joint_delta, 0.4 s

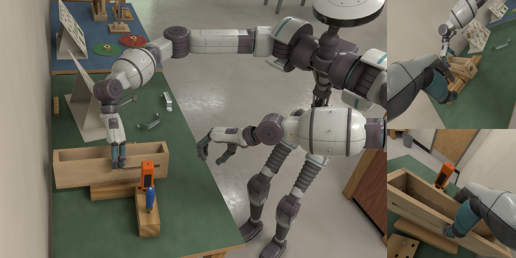R joints 102 49 -87 66 115 -57 -54, 865 -336 957, 1 0 -100, 49 87 1, 73, tips 21 12 154, 31 105 155, 6 106 155. L joints 132 40 -118 112 88 -22 13, 687 -26 1080, 11 -19 -98, -47 85 -22, 31, tips 21 -32 153, 30 -84 155, 6 -83 154. Torso joints 487. Base. Camera 1465 514 1888, -62 -51 -60, -70 70 13

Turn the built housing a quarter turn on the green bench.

R507489499475503492488485t502542492i499473497m500486497 L501501500501500499501501t500500500i500499500m500500500 B500500500
